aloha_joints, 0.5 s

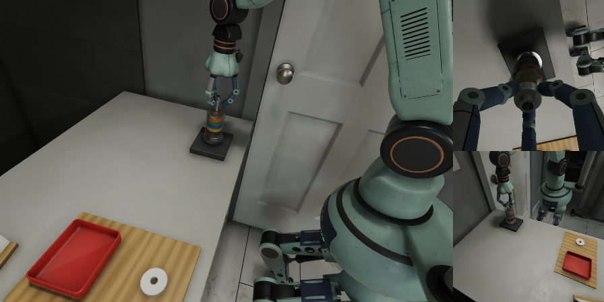R joints 23 15 101 6 53 -156, 425 -176 178, 1 1 -100, -65 76 0, 27, tips 0 -22 146, 18 12 146, -18 11 146. Torso joints 159. Base. Camera 282 487 521, 11 -78 -62, -96 -23 13
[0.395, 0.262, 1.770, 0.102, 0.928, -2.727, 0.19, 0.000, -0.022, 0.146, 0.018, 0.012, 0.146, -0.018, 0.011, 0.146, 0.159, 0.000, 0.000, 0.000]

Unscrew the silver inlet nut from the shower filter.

[0.396, 0.266, 1.764, 0.100, 0.933, -2.919, 0.08, 0.000, -0.015, 0.143, 0.009, 0.006, 0.142, -0.009, 0.006, 0.142, 0.159, 0.000, 0.000, 0.000]
